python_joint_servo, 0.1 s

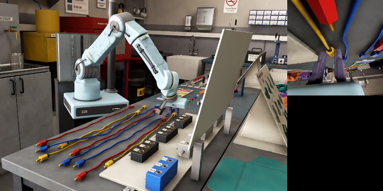R joints -13 48 18 96 6 54 -133, 503 300 21, -30 37 -88, -78 -63 0, 20. Torso joints 521. Camera 1506 -350 393, -87 43 -24, 43 90 4
arm.servo_j([-0.221, 0.841, 0.314, 1.667, 0.105, 0.945, -2.320])
arm.gripper.move(0.020)
torso.move(0.521)

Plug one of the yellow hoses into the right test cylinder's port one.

arm.servo_j([-0.222, 0.851, 0.316, 1.671, 0.110, 0.927, -2.319])
